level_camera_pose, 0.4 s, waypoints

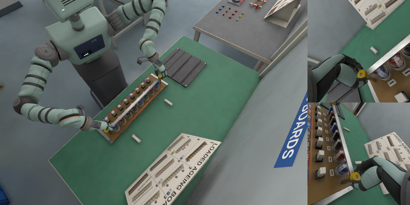R -273 731 226, -2 100 0, 100 2 -7, 21, tips 13 23 104, 20 57 105, 5 57 105. L 16 730 568, 0 100 1, -83 -1 56, 21, tips 14 -23 104, 20 -57 105, 5 -56 105. Base. Camera 832, -3 89 46, 100 3 0
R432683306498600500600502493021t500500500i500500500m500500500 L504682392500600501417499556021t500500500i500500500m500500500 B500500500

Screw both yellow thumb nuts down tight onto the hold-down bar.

R432683306499600500562500421006t501514496i499494498m500492497 L504683392500600500486500599006t499486496i499505499m500506498
